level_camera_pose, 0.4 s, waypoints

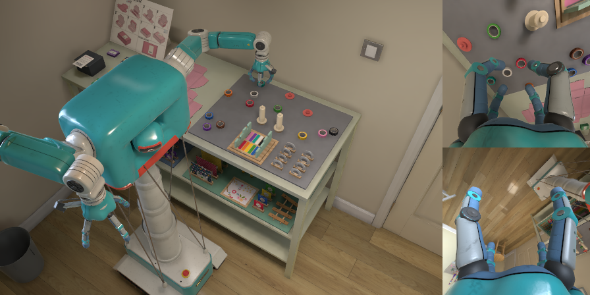R -332 934 559, 0 100 0, 58 0 81, 126, tips 0 -73 123, 72 0 123, 0 72 123, -72 0 123. L 145 1249 1505, 1 100 -1, -20 0 -98, 52, tips 0 33 123, 33 0 123, 0 -33 123, -33 0 123. Base. Camera 1443, -2 75 66, 100 3 0
R417734390500600500558500581126t500500500i500500500m500500500r500500500 L536812626501600499480500402052t500500500i500500500m500500500r500500500 B500500500

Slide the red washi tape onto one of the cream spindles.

L525849634500600500495500400053t500501500i501500500m500499500r499500500
